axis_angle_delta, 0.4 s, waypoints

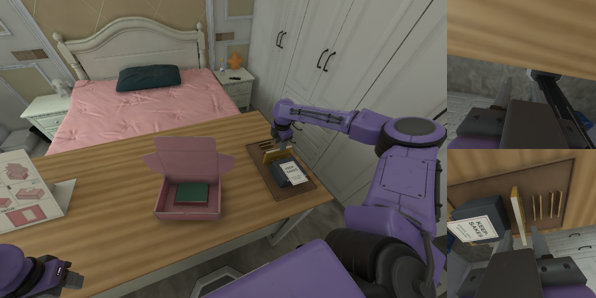R 520 -475 135, -2 -21 -98, 100 -6 0, 40. L 287 352 129, -7 0 -100, -3 -100 0, 40. Base. Head -21 48. Camera 123 -28 689, 63 -24 -74, -36 -93 0

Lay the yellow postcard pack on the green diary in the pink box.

right position: -0.1 -0.5 -4.9
left position: 0.0 0.0 0.0
base: 0.0 0.0 0.0
